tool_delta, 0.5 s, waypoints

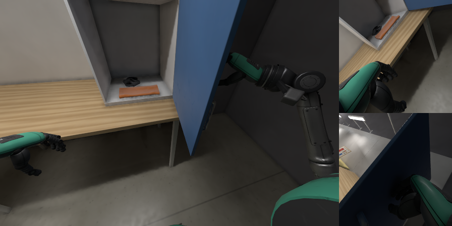R 136 146 363, -66 62 42, -53 -78 33, 16, tips 15 31 125, 21 62 125, 4 62 126, -12 63 121, -28 65 109. L -364 358 182, 1 100 0, -15 0 -99, 62, tips 15 -8 124, 21 -85 126, 4 -85 125, -12 -86 122, -28 -88 109. Base. Head -17 31. Camera 1281, 3 64 77, 100 -4 0

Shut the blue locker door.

R560567584500490509501t500500500i500500500r500500500l500501500 L500500500500500500501t500501500m500500500r500500499l500500500 B500500500
